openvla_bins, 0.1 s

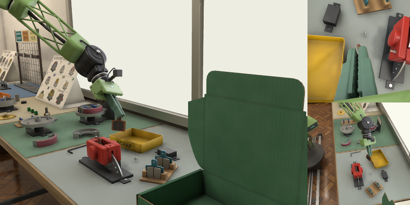R -103 52 1048, 50 81 -31, -44 -7 -89, 3. Base. Camera 395, -2 -98 -21

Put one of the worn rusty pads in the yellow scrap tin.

132 130 147 119 112 129 0 128 128 128
